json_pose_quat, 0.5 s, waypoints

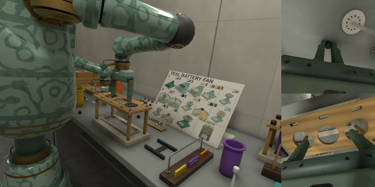R 351 -57 171, 0 0 -100, -1 100 0, 110. L 475 289 15, 0 0 -100, 54 84 0, 17. Base. Camera -97 -669 395, 66 71 -26, 74 -66 7
{"right": {"position": [0.351, -0.057, 0.171], "rotation": [0.000, 0.007, -1.000, 0.000], "gripper": 0.110}, "left": {"position": [0.475, 0.289, 0.015], "rotation": [0.001, -0.279, -0.960, -0.001], "gripper": 0.017}, "base": [0.000, 0.000, 0.000]}

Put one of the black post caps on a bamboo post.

{"right": {"position": [0.364, -0.053, 0.209], "rotation": [-0.021, 0.115, -0.993, -0.015], "gripper": 0.029}, "left": {"position": [0.472, 0.277, 0.047], "gripper": 0.000}}
